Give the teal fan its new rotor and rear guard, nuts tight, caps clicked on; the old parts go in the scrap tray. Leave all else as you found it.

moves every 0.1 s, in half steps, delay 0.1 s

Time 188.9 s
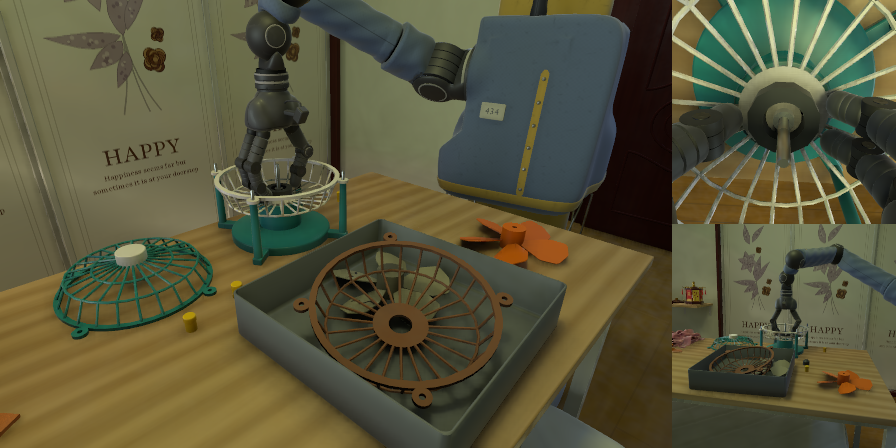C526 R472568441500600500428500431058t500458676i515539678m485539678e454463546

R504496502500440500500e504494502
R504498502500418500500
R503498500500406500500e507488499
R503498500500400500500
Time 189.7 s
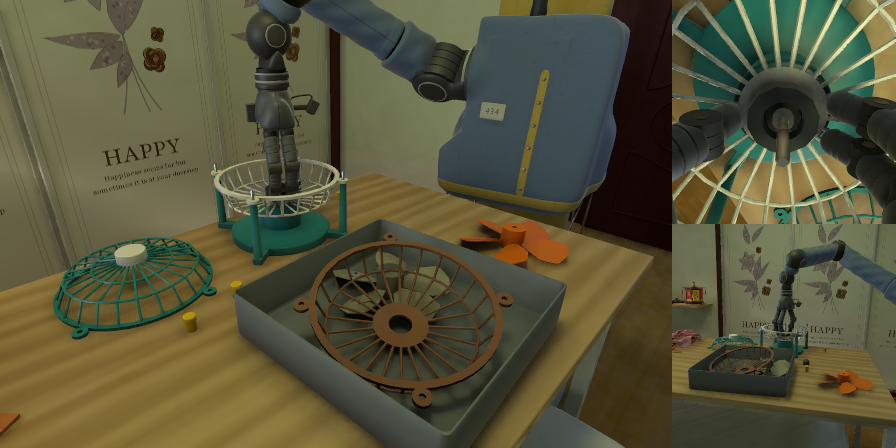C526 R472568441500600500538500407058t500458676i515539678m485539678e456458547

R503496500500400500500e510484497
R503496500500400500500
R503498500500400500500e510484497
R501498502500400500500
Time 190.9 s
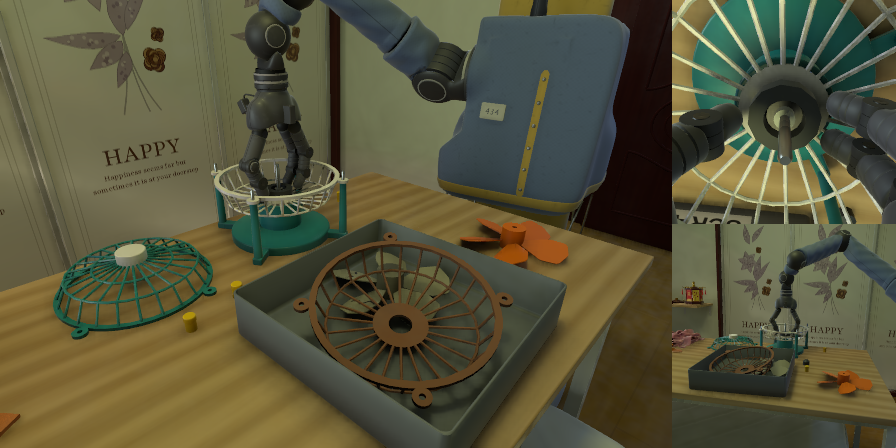C526 R472568441500600500555500583058t500458676i515539678m485539678e465446545

R504496499498400501500e518480493
R503496500500400500500
R503496500500400500500
R503498500500400500500e519480492
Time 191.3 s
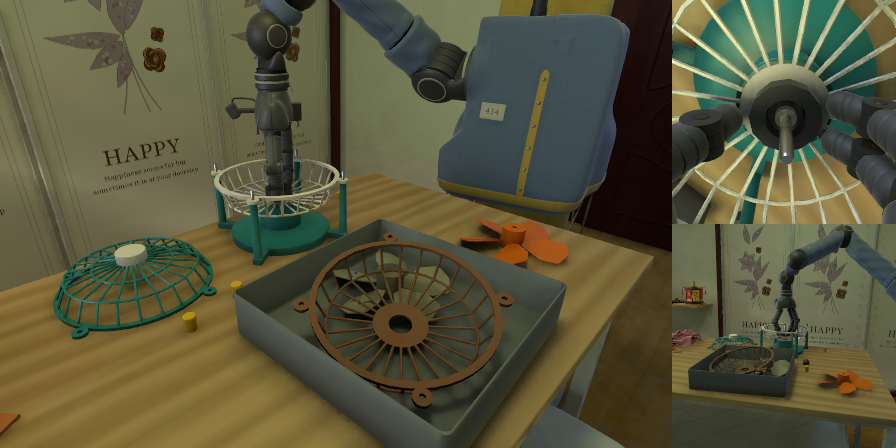C526 R472568440500600500486500599058t500458676i515539678m485539678e469441544

R503498500500400500500t500505500i500495500m500495500
R504494502500400500500e509490495
R504496502500400500500m500495500e496504501
R503498500500410500500t500504500i500495500m500495500e475526504
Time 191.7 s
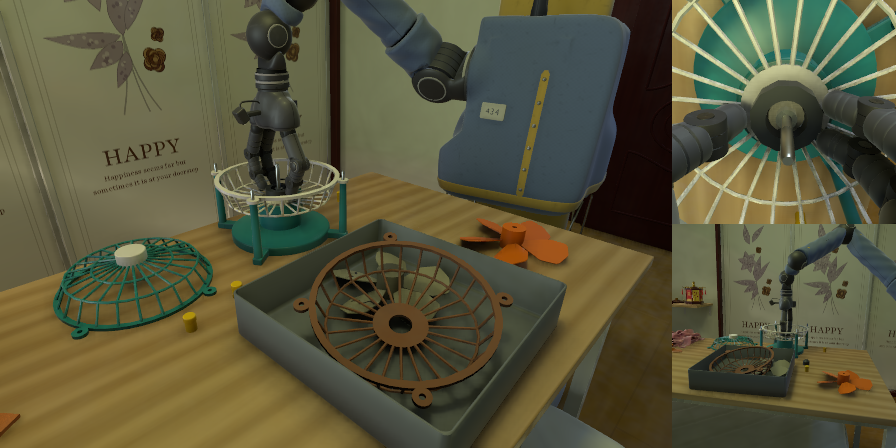C526 R472568441500600500424500565051t500462676i515536678m485535678e473437543

R503498500500426500500t500504500m500495500e458548508
R501498502500454500500t500504500i500496500m500495500e458548508
R503498500500480500500t500501500i500501500m500501500e471534505
Rt500504499i500497499m500497499
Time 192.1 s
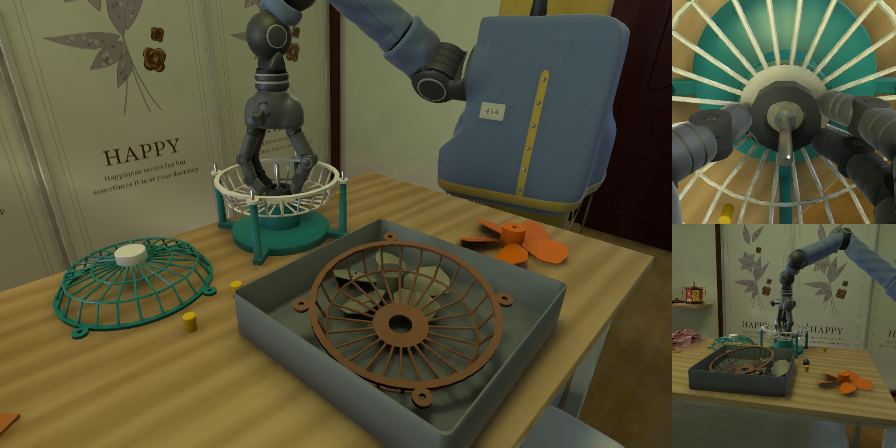C526 R472568441500600500403500525045t500465677i515533678m485531678e467443545

R504496499500502500500t500510497i500493498m500493498
R502496499500522500500t500514496i500489497m500489497
R502496499500548500500i500489498m500489497
R502496499500574500500i500489498m500489497
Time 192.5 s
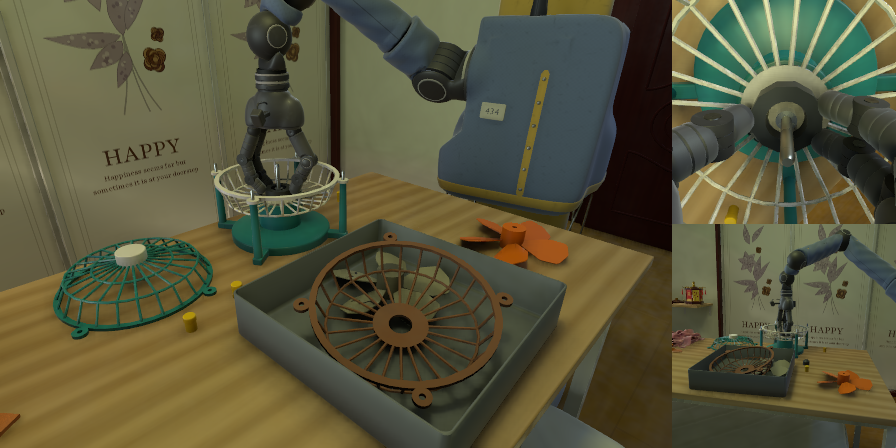C526 R472568441500600500406500534043t500467676i515533677m485531678e465445545

R502496499498592501500
R503496500498600501500e483524501
R503496500500600500500
R503496500500600500500
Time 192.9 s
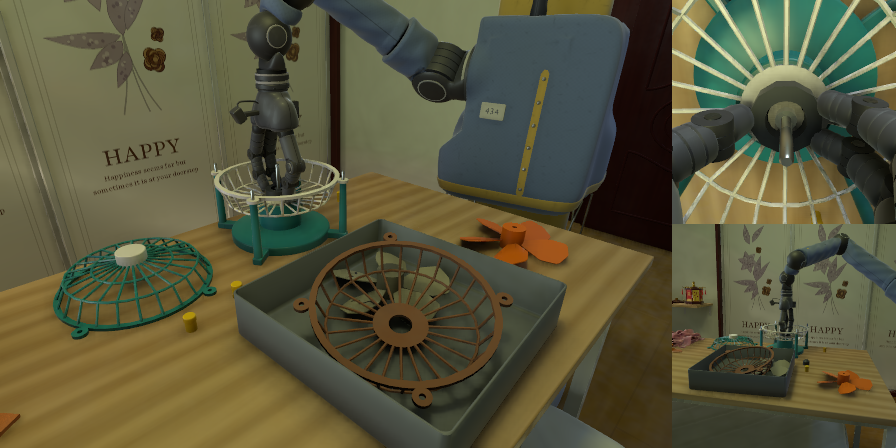C526 R472568441500600499446500584042t500467676i515532678m485531678e462450546

R503496500500600500500e486522498
R503496500500600500500
R503496500501600502500
R501496502500600500500e486524498
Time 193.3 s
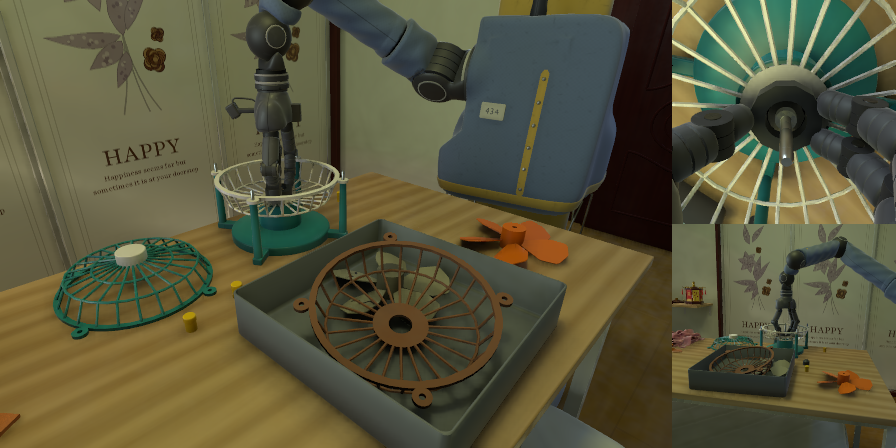C526 R472568440500600499515501599042t500467676i515532678m485531678e459454546

R504496502500602500500
R504496502500602500500e487520500
R504496502500600500500
R504496502500600500500e489520499
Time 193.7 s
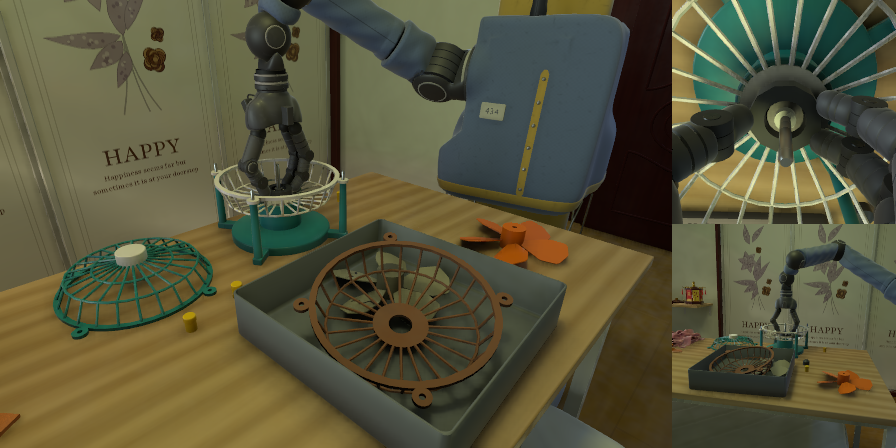C526 R472569441500600500577500564042t500466676i515532678m485530678e457458546

R504496502500600500500
R504496502500600500500e490518498
R504496502500600500500
R506496501500600500500
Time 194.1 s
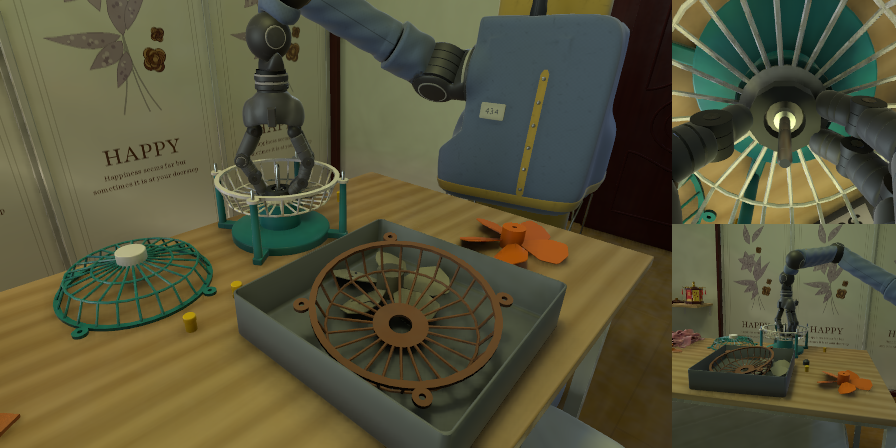C526 R472569441500600500600500497042t500466676i515531678m485530678e455461547

R504496502500600500500e490520498
R506496501500600500500
R506496501500600500500e492516499
R506496501500600500500
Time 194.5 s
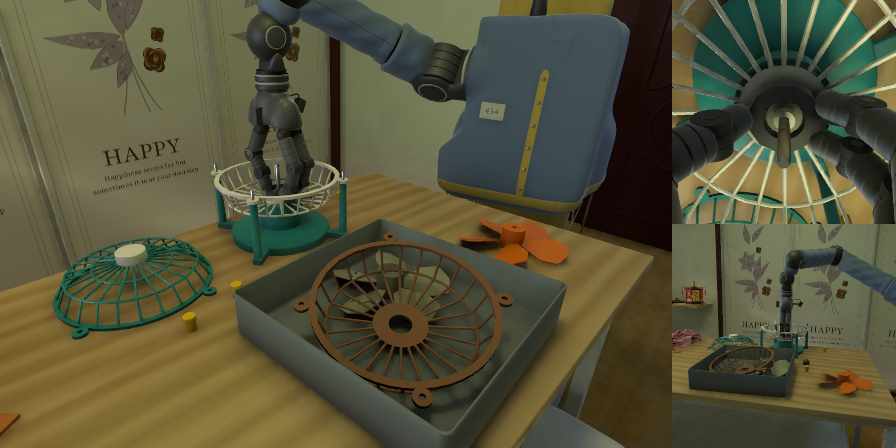C526 R472569441499600500573500432042t500466676i515531678m485530677e453465546

R506496501500602500500e493516501
R506496501499602498500
R506496501499600498500e491518502
R506496501500596500500e496506501
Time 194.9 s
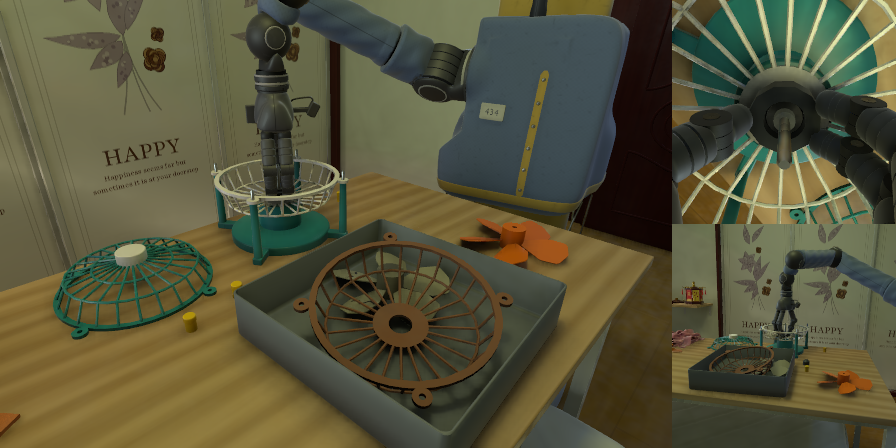C526 R472569441500600500509500400042t500466676i515531678m485530678e451468546

R507496499500594500500e507486499
R506496498498590501500e510480500
R504496499498580501500e514474502
R504496499500564500500t500509498i500494499m500494499
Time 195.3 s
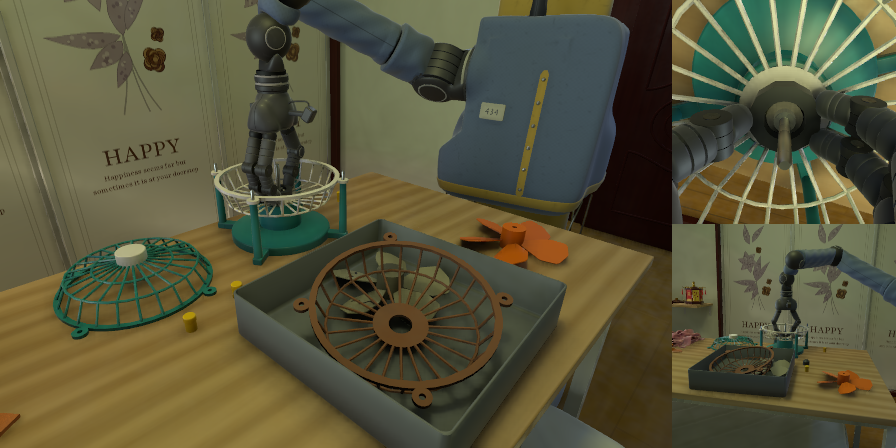C526 R472569441500600500446500416042t500466676i515531678m485530678e452466546

R504496499500536500500t500502500i500499500m500499500e503496500
R504496499t500499500i500501500m500501500
Rt500497500i500502500m500502500
Rt500496500i500503500m500503500
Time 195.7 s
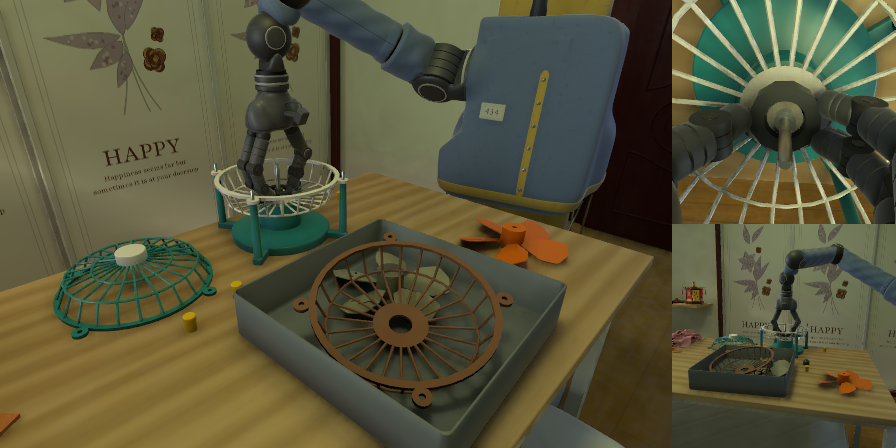C526 R472569441500600500428500430045t500465676i515533678m485532678e454463546

Rt500495500i500506500m500507500
Rm500507500
hold
R503496500500492500500
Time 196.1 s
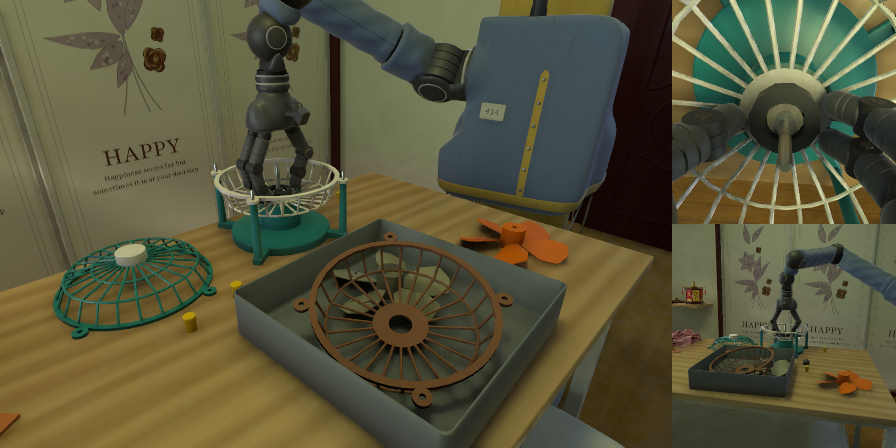C526 R472569441500600500429500430056t500460676i515538678m485538678e454463546

R501498502500470500500
R501498502500442500500e500496503
R501498502500418500500
R503496500500404500500e505488503
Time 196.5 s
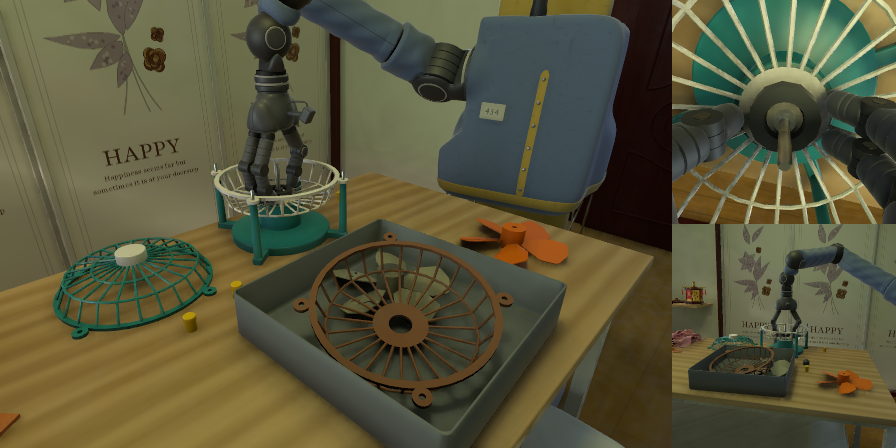C526 R472569441500600500451500413058t500459676i515539678m485540678e454462546

R503498500500398500500
R501496502500398500500e510484502
R501496502500398500500
R503496500500398500500e508484501
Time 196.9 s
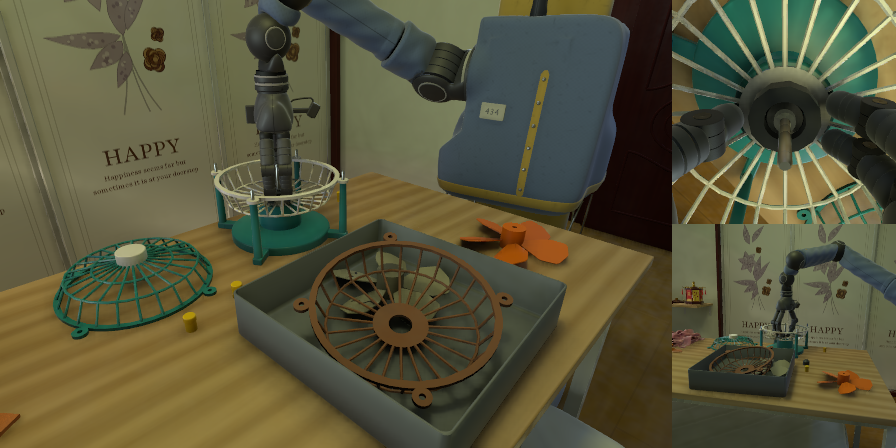C526 R472569441500600500522500402058t500459676i515539678m485540678e456459546

R503498500500398500500
R503496500500398500500e510484500
R503498500500398500500
R503496500498398501500e512482498
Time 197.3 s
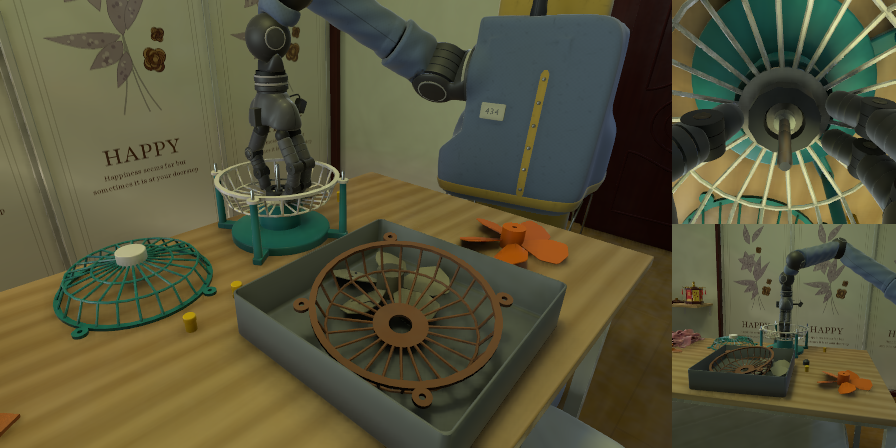C526 R472569441500600500582500442058t500459676i515539678m485540678e458455546

R503496500500398500500
R503496500500398500500e513482497
R503498500500398500500
R503496500498398501500e513482497
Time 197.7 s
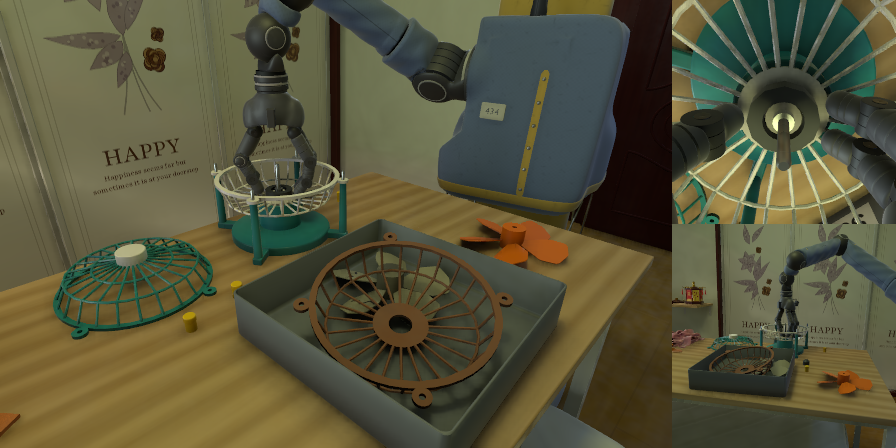C526 R472569441500600500599500512058t500459676i515539678m485540678e461451546

R502496499498398501500
R503496500500398500500e515480493
R501498502500398500500
R503496500500398500500e518480493
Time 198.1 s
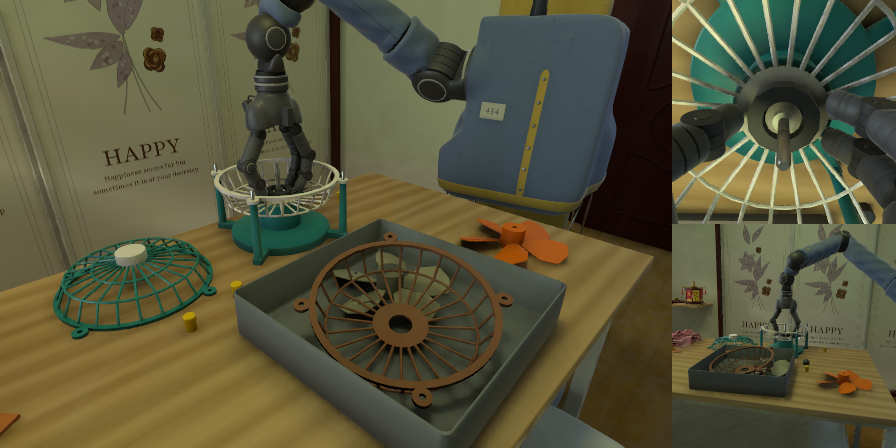C526 R472569441500600500565500576058t500459676i515539678m485540678e464447545

R503498500500398500500
R503496500500398500500e519478492
R503496500498398501500
R503496500498400501500
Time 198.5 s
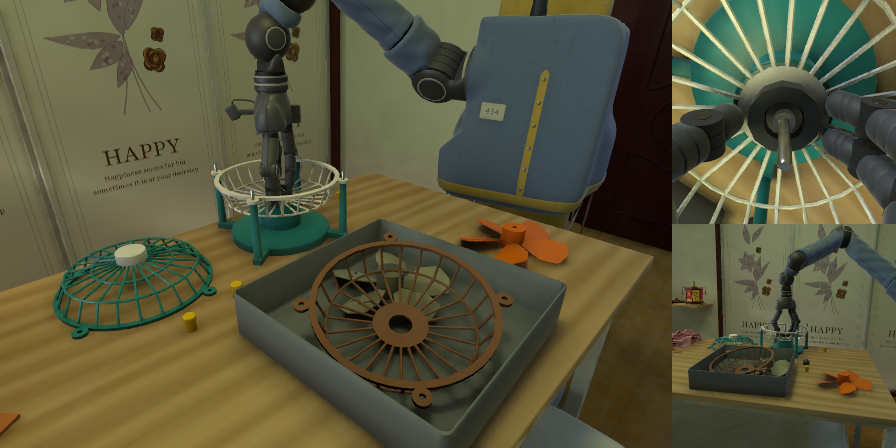C526 R472569441500600500497500600058t500459676i515539678m485540678e469442544

R503498500500402500500
R503498500500402500500t500504500i500496500m500496500
R504496502500402500500i500495500m500495500e503498497
R504496502500402500500t500505500i500495500m500495500e494506499
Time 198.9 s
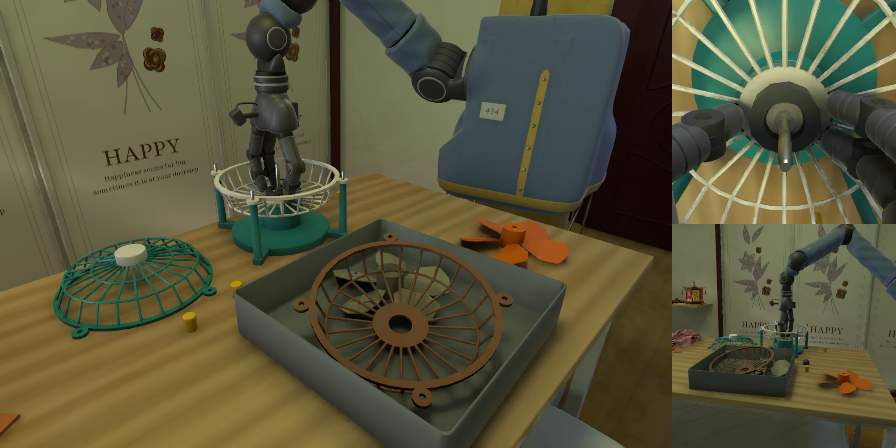C526 R472569441500600500432500574055t500461676i515538678m485538678e472438543

R503498500500412500500t500504500i500495500m500495500e478524502
R503498500500428500500t500504500i500495500m500495500e461544509
R501498502500454500500t500504500i500495500m500495500e458550508
R501498502500480500500t500501500i500498500m500499500e468538505
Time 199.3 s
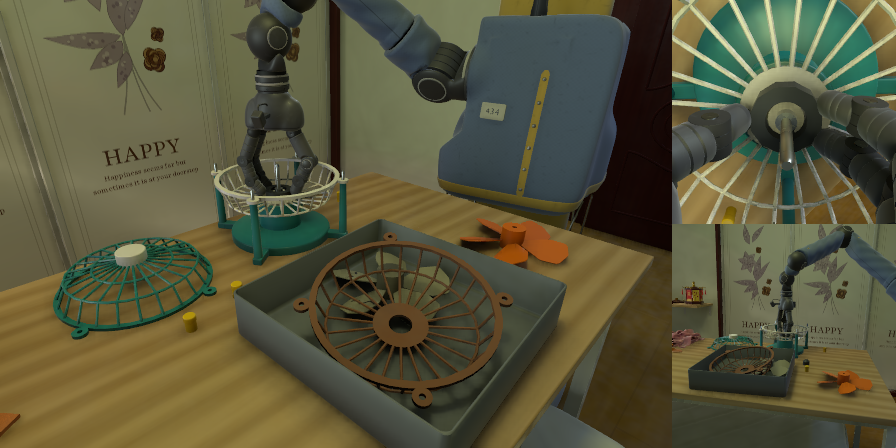C526 R472569441500600499403500524046t500465677i515532678m485533678e469441544

Rt500515496i500490497m500490497e480528501
Rt500527491i500481494m500481494e482526499
R503498500501516502500t500534487i500475492m500476492e472540500
R503496500500538500500t500532487i500476492m500476492e466548502
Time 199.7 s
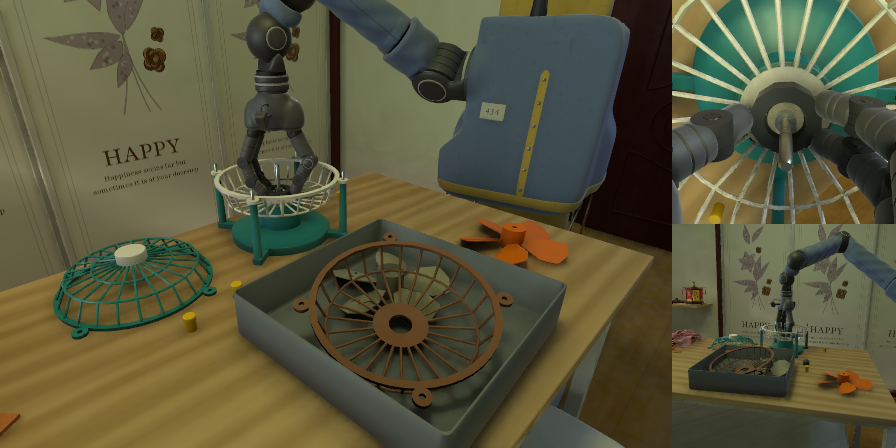C526 R472569441500600500402500521042t500466676i515530678m485531678e464447546

R501496502500566500500t500533487i500475491m500474491
R501496502500588500500m500475492
R501496502501598502500i500475492
R501496502501602502500e487520500
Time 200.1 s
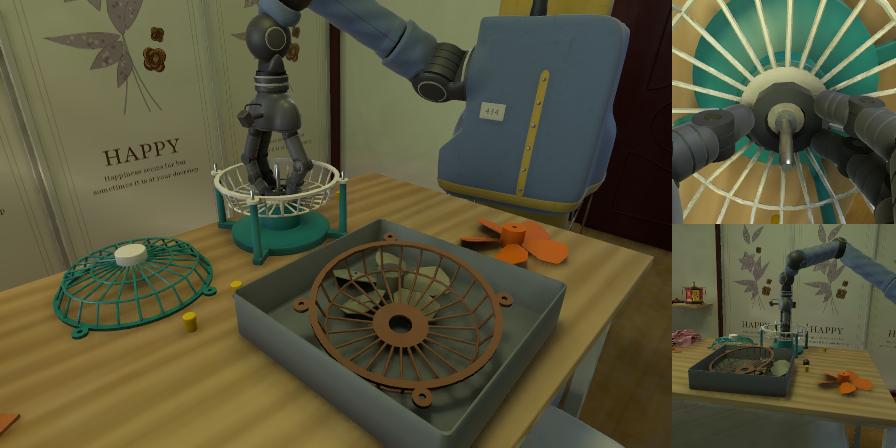C526 R472569440500600500424500565041t500467676i515530678m485531678e459455546

R501496502500600500500e492512499
R503496503500596500500e497504500
R503496503501596502500
R503496503501600502500e493514498
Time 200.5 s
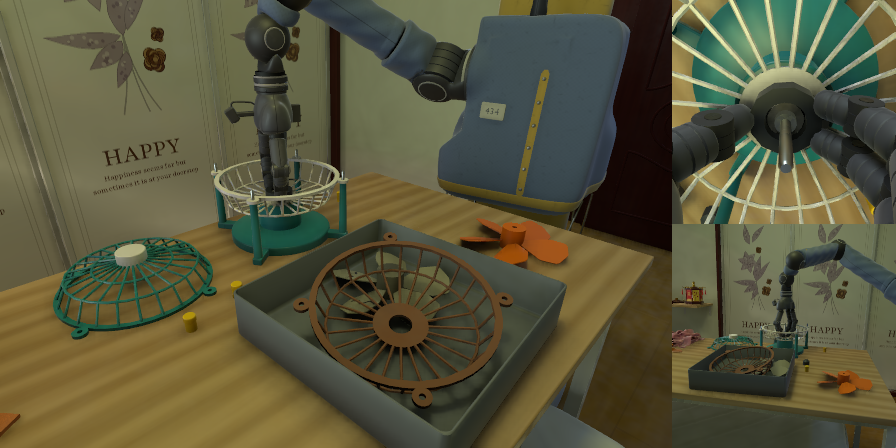C526 R472569441500600500484501599041t500467676i515530678m485531678e457457547

R503496503500602500500
R503496503500602500500e490518500
R504498502500592500500
R504502502501574502500
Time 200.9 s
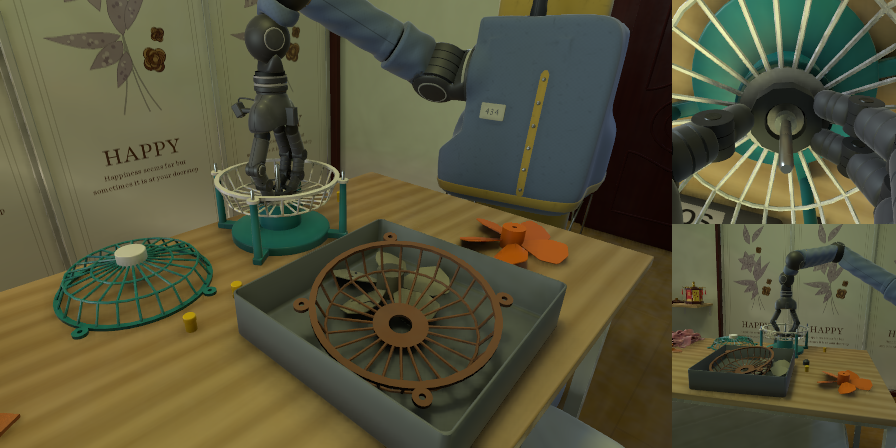C526 R471569441500600499553501585041t500467676i515530678m485531678e455461547

R504504502500550500500
R504504502500524500500
hold
hold
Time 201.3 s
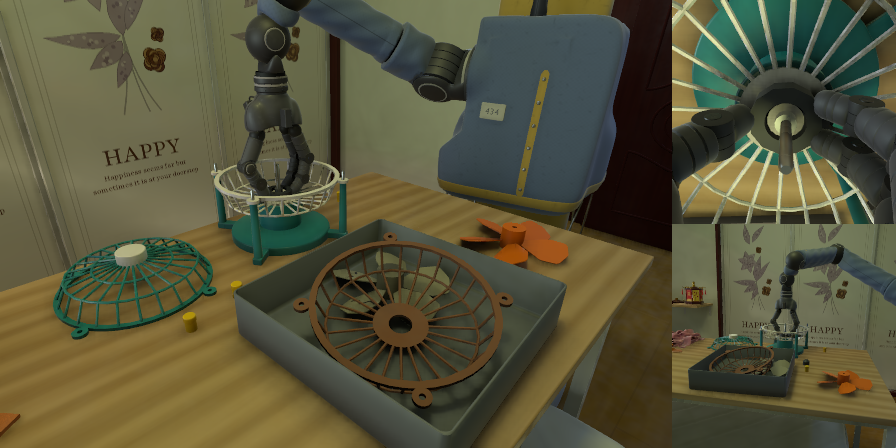C526 R471570441500600499576501565041t500467676i515530678m485531678e454463547

R504502502500516500500
R504502502500532500500e497504497
R504504502500538500500
R504502502501538502500
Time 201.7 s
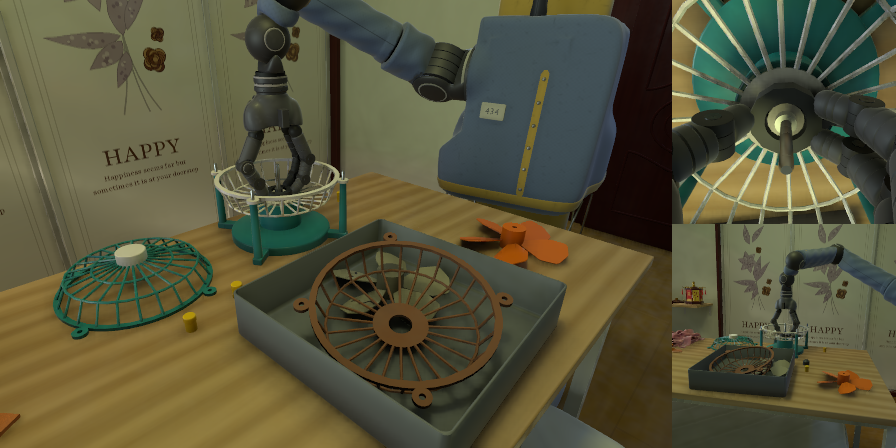C526 R471570441500600499584501554041t500467676i515530678m485531678e454463547

R504502502500538500500
R506504501500540500500e504494499
R504502502500540500500e513480497
R506502501501538502500
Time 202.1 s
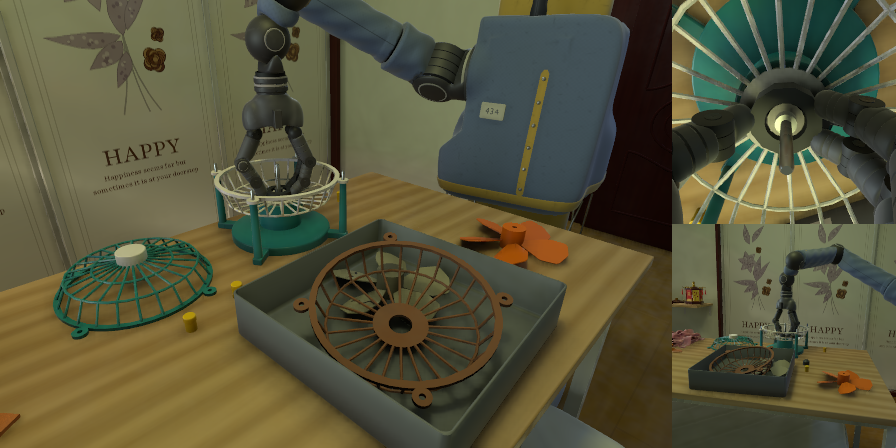C526 R471570441500600499596500529041t500467676i515530678m485531678e454463547

R504502502500538500500
R504502502500540500500e494508499
R504504502500540500500
R506502501500540500500
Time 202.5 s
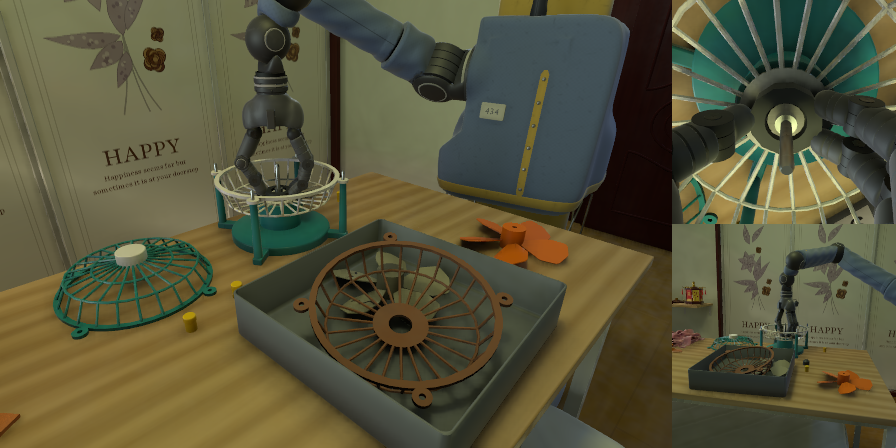C526 R471570441500600500600500502041t500467676i515530678m485531678e454462547

R506502501500540500500
R506504501500540500500
R504502499500540500500e497506497
R504502499500540500500
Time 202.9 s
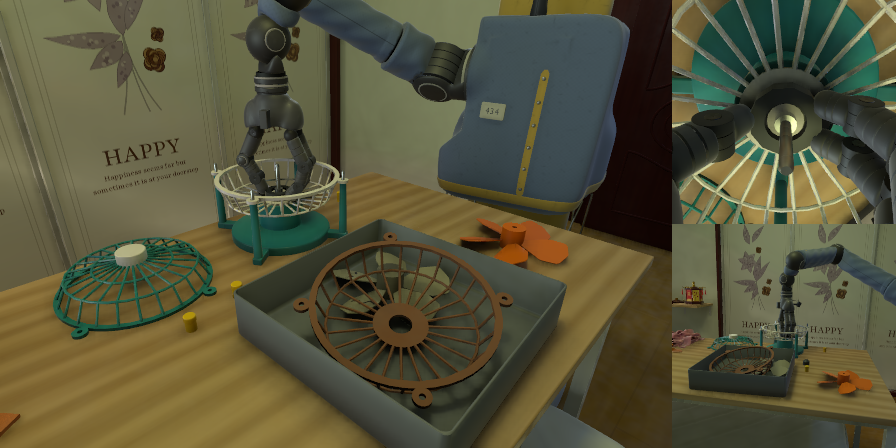C526 R471570441500600499597500474041t500467676i515529678m485531678e453463547

R504502499500540500500
R504502499500540500500
R502502499500532500500e500502497
R502498499500488500500
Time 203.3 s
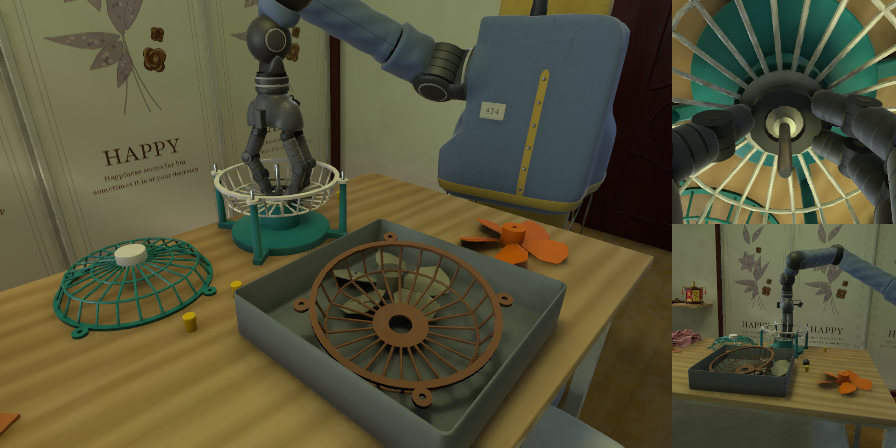C526 R472570441500600500587500451040t500467676i515527677m485531677e453464547

Ri500479493m500474492
hold
hold
hold
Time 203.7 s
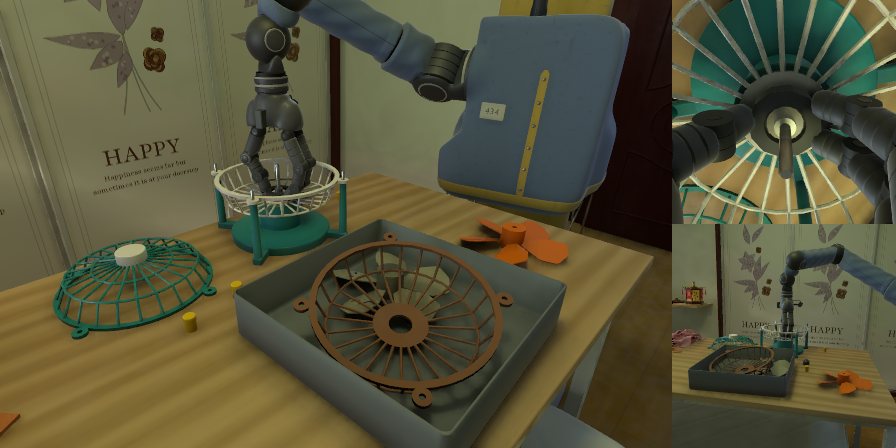C526 R472570442500600499590499457040t500468676i515528678m485531678e454463547

R501496494500494503500
R502494493t500525492i500483495m500480495
R502494493t500508498i500494499m500493499
Rt500499500i500501500m500501500
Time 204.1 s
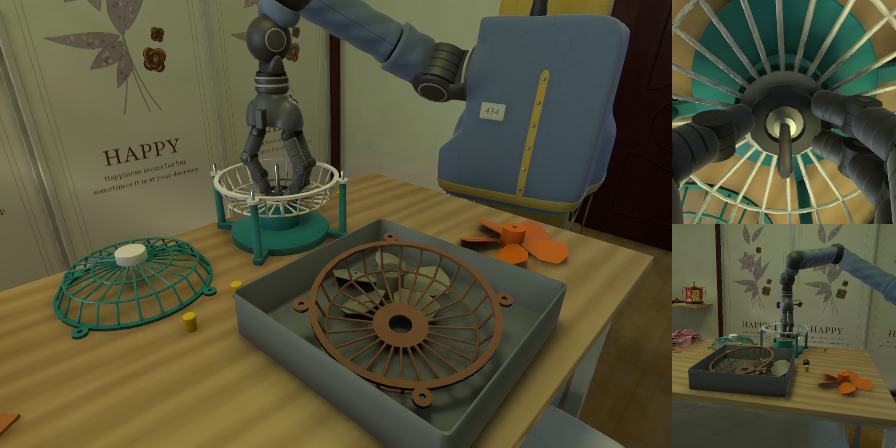C526 R472570441500600500591500458040t500467676i515528678m485531678e454463547

Rt500498500i500502500m500502500
Rt500498500i500503500m500503500
R503496497t500497500i500504500m500504500
Rt500494500i500510500m500505500
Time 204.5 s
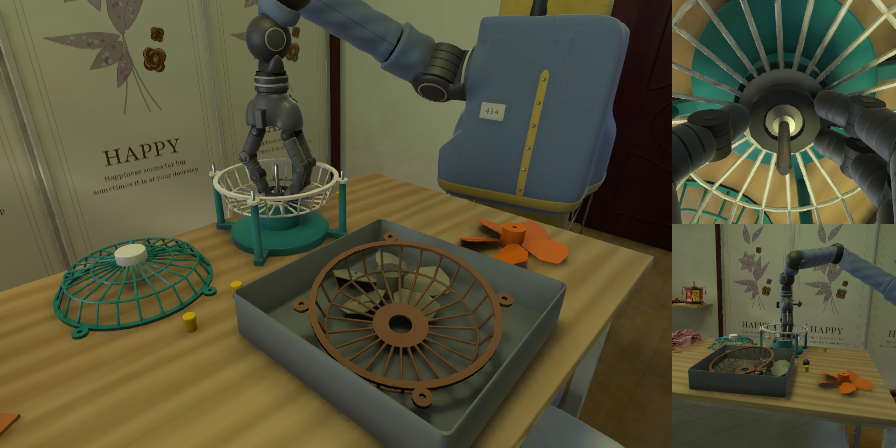C526 R472569441499600499591500459046t500464676i515531678m485534678e454463547

Rt500493500m500505500
Rt500497500i500506500m500503500
R503488500
R503464500e518466501
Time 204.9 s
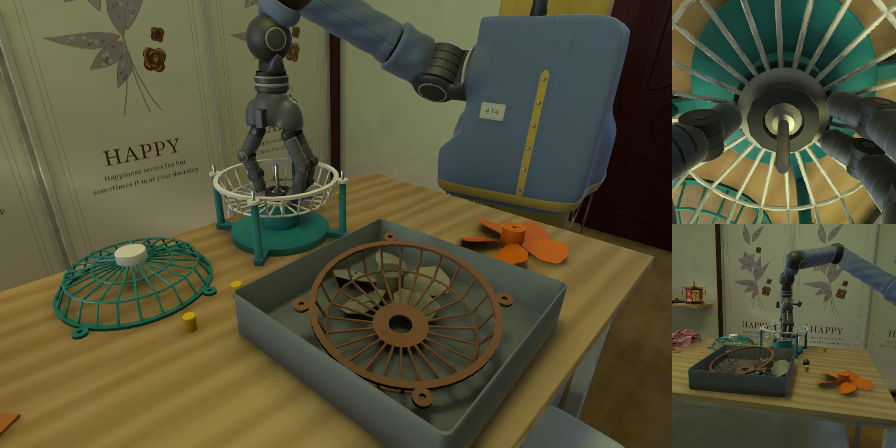C526 R472569440499600499591500460059t500458676i515540678m485539678e454462546

R503438500e529448505
R506418501e529452507
R514422499500498500500e527460504
R539440494500492500500e538446493
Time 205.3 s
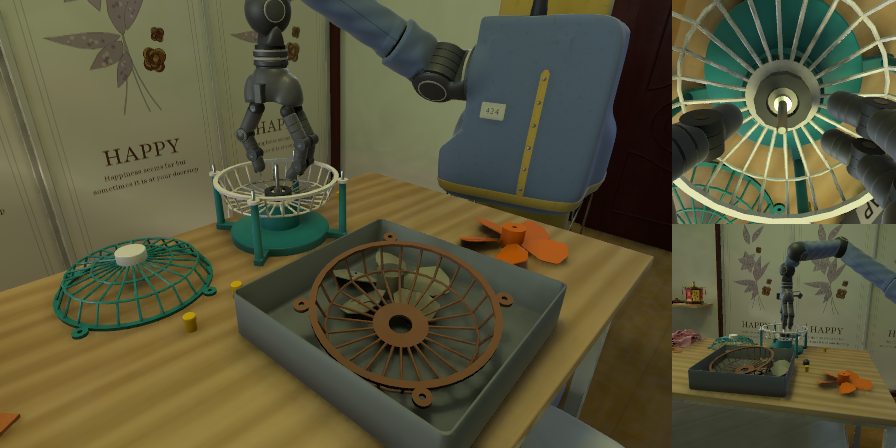C526 R472557441499600499592500460058t500459676i515540678m485539678e459454548

R569464490503486500500e539450481
R600482487503480500500e532466469
R617494483500476500500e524482463
R626500484500474500500e522484457
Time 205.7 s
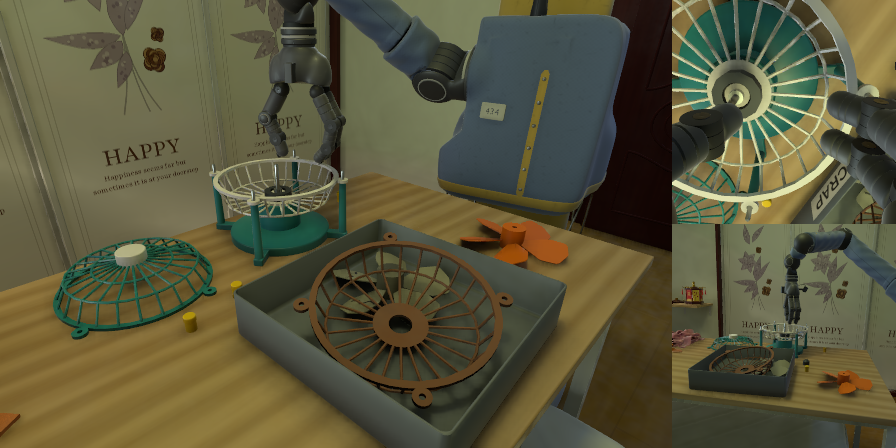C526 R488550438499600500596501470058t500459676i515540678m485539678e467444545

R628502484500474497500e522486451
R629502481500474497500e524486447
R627506483500474497500e516502441
R624516482500474497500
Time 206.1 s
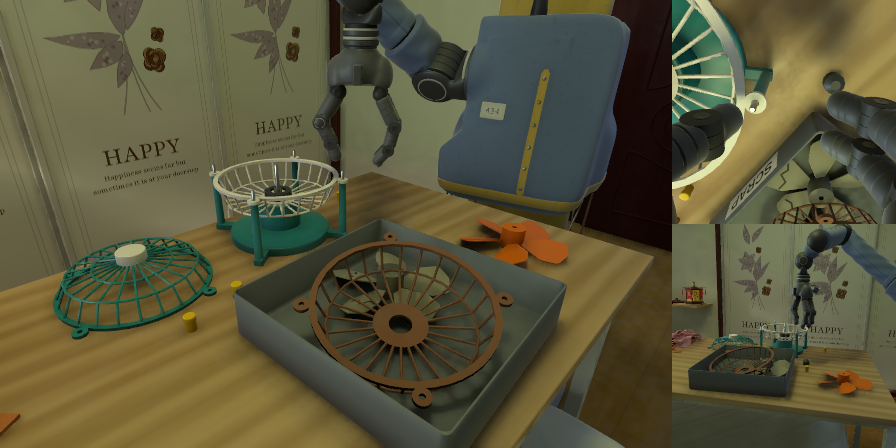C526 R513551434499600500599501489058t500459676i515540678m485539678e473439535

R621528485500476497500
R620538486499476498500
R621542485499476498500e531510421
R620544483500476497500e539508417
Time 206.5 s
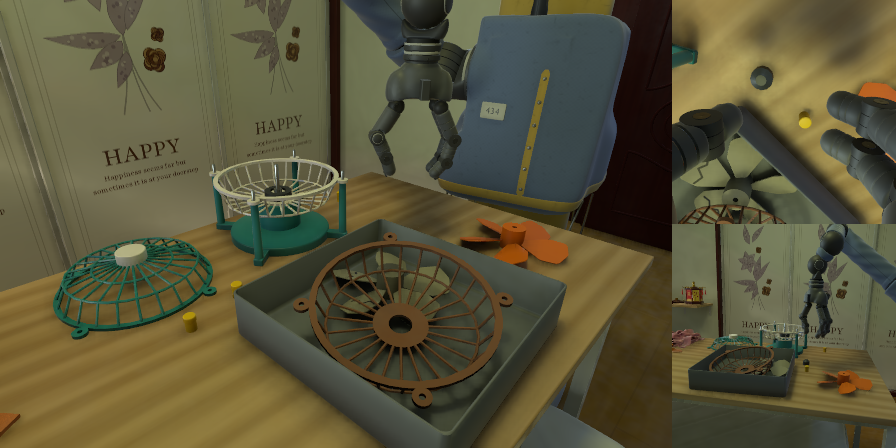C526 R538558431499600500600501506058t500459676i515540678m485539678e478440519

R620544483500476497500e544512414
R618544484500476497500e545516412
R617544486499476498500e549518411
R616542484499476498500e554518413
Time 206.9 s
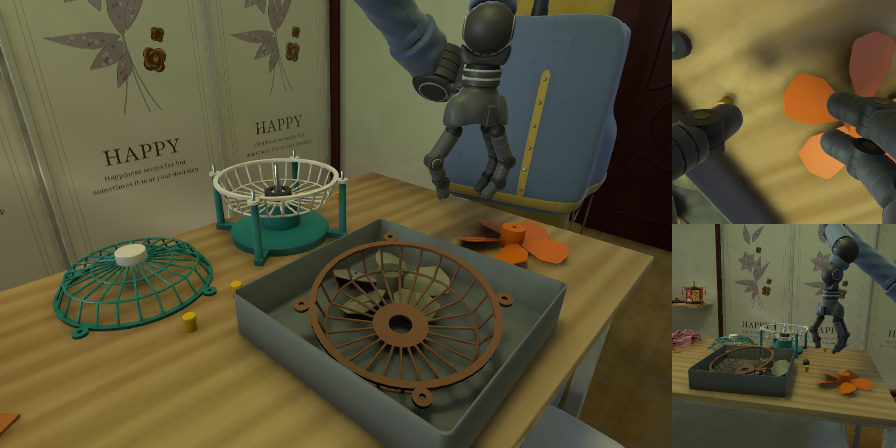C526 R562567427499600501597501523058t500459676i515540678m485539678e489441501

R606538484499478498500e553518422
R585530488500482497500e544516439
R559520494500488497500
R529510497499494498500
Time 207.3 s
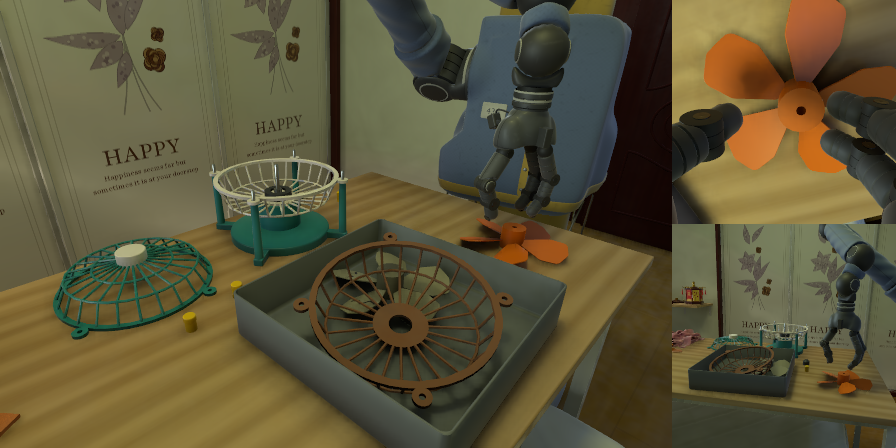C526 R582575424499600501593501537058t500459676i515540678m485539678e501443484

R510502500
hold
hold
R503516503
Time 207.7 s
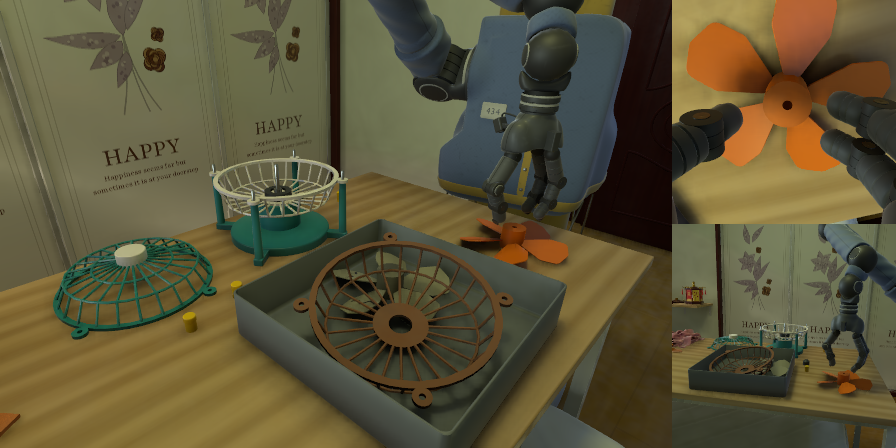C526 R584576424499600500592500539058t500459676i515540678m485539678e503444482

R503532503499502498500
R503540503
R501534502
R503520500
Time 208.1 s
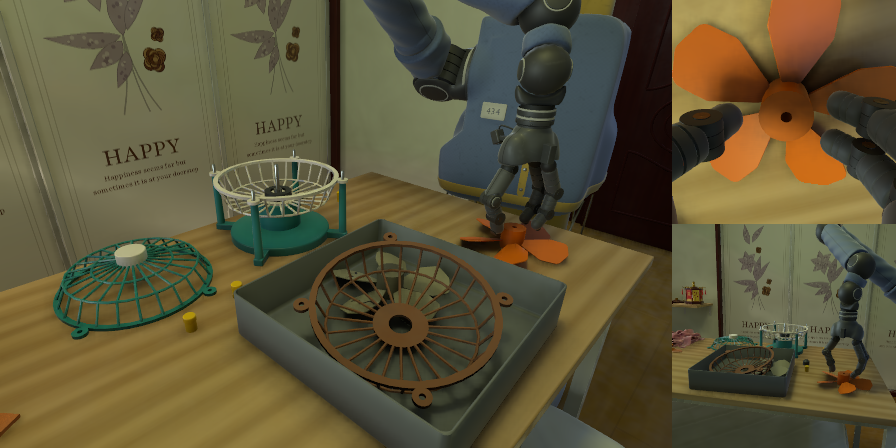C526 R584582424500600500593500538058t500459676i515540678m485539678e502448479

hold
hold
Rt500504500i500496500m500496500
R501498502t500505500i500495500m500495500
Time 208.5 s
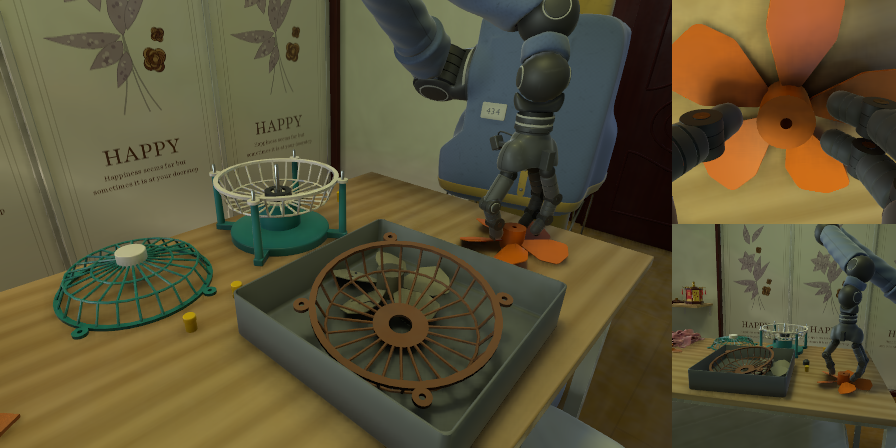C526 R584584424500600500593500538058t500459676i515540678m485539678e501449478

Ri500495500m500495500
Rt500505500i500495500m500495500
Rt500505500i500495500m500495500
Rt500505500i500495500m500495500
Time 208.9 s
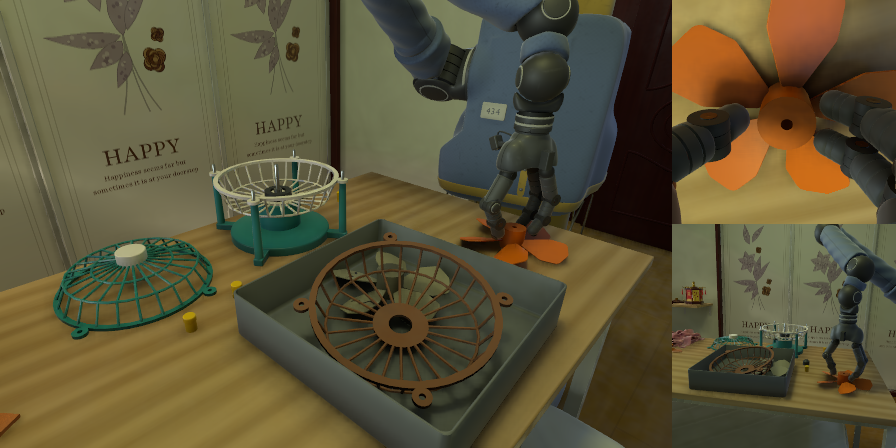C526 R584584424500600500593500538046t500465676i515534678m485533678e501449478

Rt500505500i500495500m500495500
Rt500505500i500495500m500495500
Rt500505500i500495500m500495500
Rt500504500i500495500m500495500
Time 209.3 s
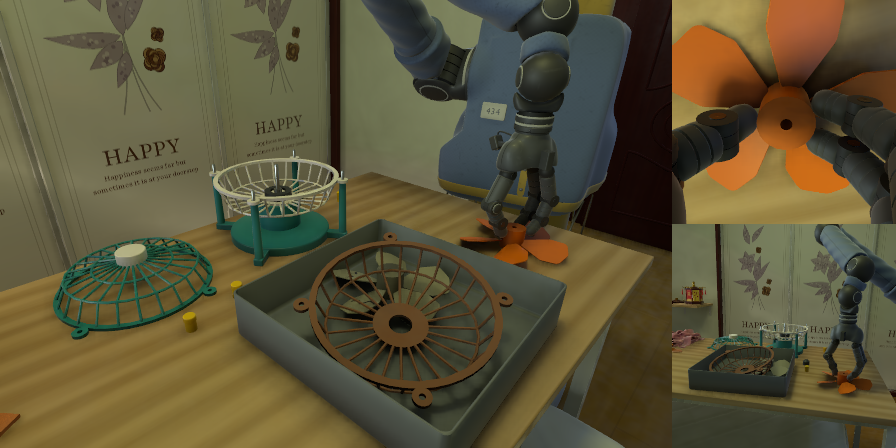C526 R584584424500600500593500538035t500471676i515528678m485527678e501449478

Rt500499500i500500499m500499500
R503498500t500505499i500496499m500497499
Rt500511496i500492497m500493497
Rt500516495i500488497m500490497
Rm500490497
Rm500490497
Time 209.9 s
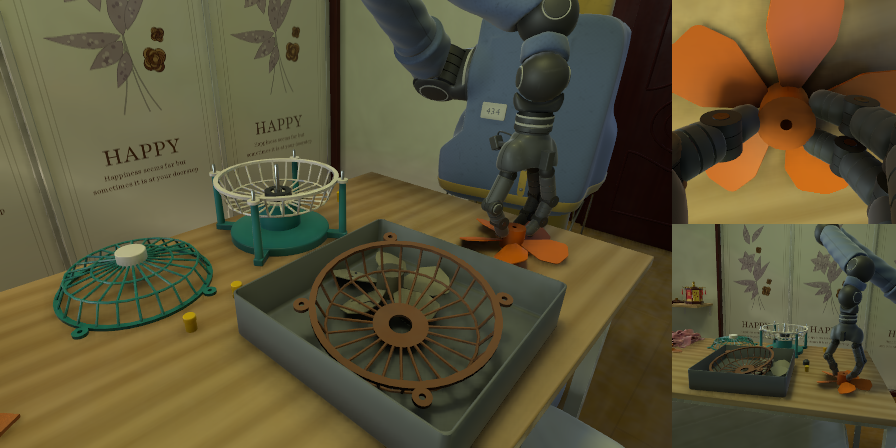C526 R584584424500600500593500538030t500473676i515527678m485525678e501449478

Rm500489497
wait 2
R496472501500498500500e497482518
R484446503500496500500e490468539
R459434507500488500500e475464558
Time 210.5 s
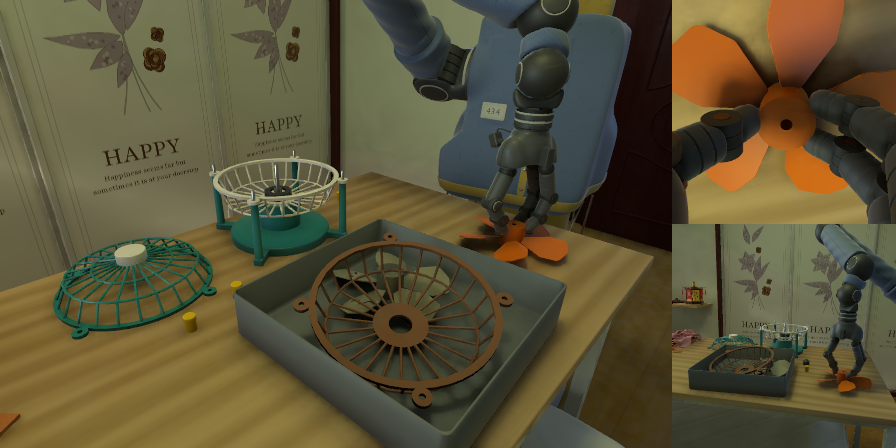C526 R583581424500600500592500539030t500473676i515526678m485525678e501448479

R433438510500482500500e460472571
R412438512500478500500e451472586
R402436512500476500500e450474591
R398434513501474502500e456474595
